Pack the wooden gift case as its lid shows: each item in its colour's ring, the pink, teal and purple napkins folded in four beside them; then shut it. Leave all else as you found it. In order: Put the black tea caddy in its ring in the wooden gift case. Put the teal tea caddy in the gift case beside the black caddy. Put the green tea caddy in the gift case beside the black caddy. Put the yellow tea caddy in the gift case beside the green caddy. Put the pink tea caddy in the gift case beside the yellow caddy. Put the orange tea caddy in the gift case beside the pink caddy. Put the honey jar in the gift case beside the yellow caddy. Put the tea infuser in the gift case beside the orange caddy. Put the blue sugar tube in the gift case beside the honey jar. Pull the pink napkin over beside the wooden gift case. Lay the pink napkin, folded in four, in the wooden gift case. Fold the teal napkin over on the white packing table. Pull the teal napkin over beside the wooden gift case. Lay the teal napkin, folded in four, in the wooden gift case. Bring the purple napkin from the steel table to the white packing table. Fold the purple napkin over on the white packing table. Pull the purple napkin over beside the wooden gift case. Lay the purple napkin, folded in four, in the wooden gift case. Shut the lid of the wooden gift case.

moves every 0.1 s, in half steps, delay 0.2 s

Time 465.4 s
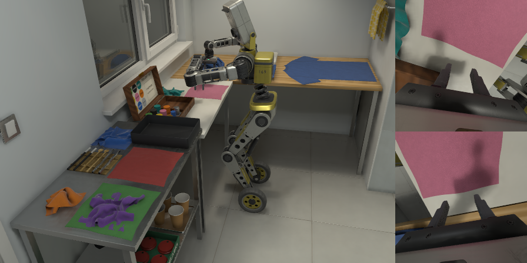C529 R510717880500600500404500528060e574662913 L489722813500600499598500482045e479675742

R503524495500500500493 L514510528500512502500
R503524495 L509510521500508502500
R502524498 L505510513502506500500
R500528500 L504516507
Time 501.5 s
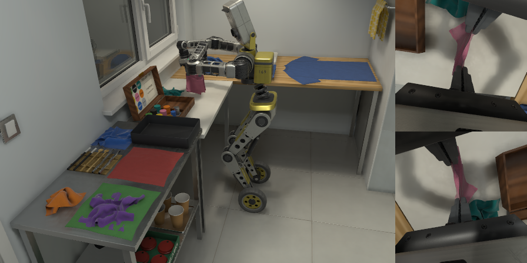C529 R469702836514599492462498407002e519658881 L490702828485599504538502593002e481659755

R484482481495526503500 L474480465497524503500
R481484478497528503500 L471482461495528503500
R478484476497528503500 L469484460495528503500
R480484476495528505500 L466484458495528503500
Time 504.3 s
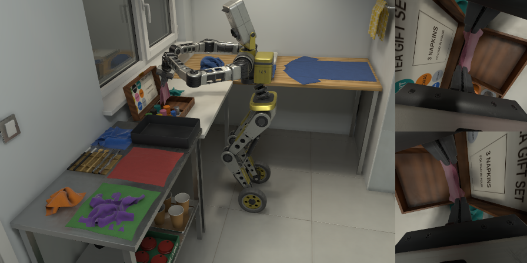C529 R431697794463592491408465519002e507654843 L427698772470593522592535481002e483662702

R492504493500506502500 L489504494
L493502495498502500500
L498500498
hold
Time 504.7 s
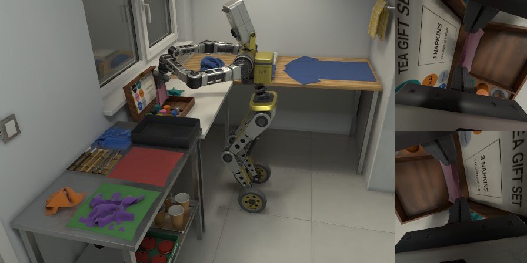C529 R428698791460592494410463524002e506655839 L423698770469592524590537476002e483663701

hold
hold
hold
hold
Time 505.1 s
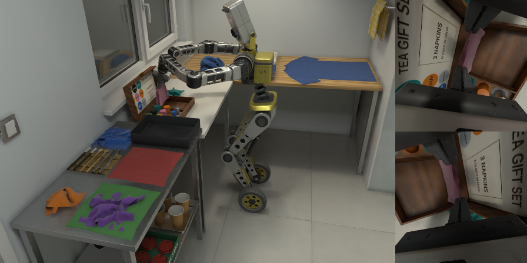C529 R428698791460592494410463524002e506655839 L423698770469592524590536476002e483663702

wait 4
R500506500 L500506498
R500512500 L502512498500500502500
R502522500 L502522500
R502526500 L502526500
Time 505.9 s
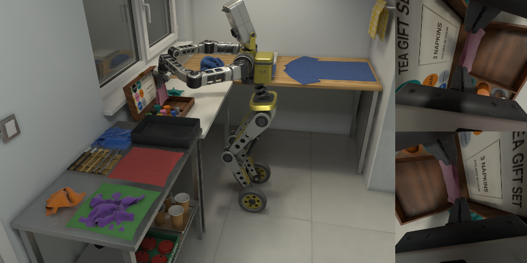C529 R428699791460592494410463524002e506655839 L423699770469592524590536476002e484664701

R502528500e498504502 L502528500
R504526499e499504504 L503526497
R510522498 L508522498
R516518497 L514518497
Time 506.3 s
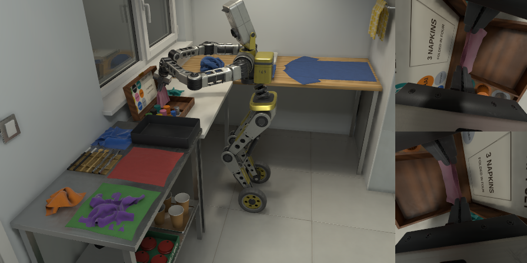C529 R429705791460592494410463524002e506657840 L423705770469592524590537476002e484666700

R521516495 L523516493
R529516492 L528516490
R531516491 L531516491
R531516493 L531516491
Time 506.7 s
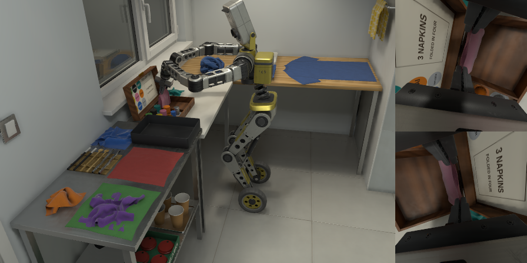C529 R433709790460592494410463524002e506659844 L427709769468592524590537476002e486668696

R529518494 L529518492
R527522492 L527522492
R525524493 L525524493
R525524494 L525524493
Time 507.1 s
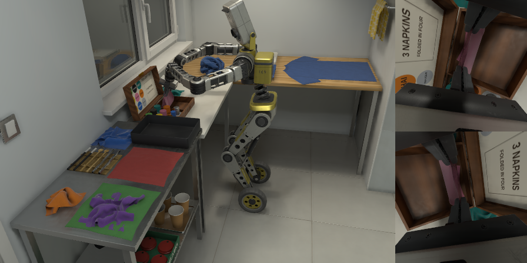C529 R439713788460592494410463524002e507660848 L434713767468592524590537476002e489670692

R525526494 L525526493
R525526493 L525528493e513504483
R525526493 L525528493e513502483
R525528494 L525528493
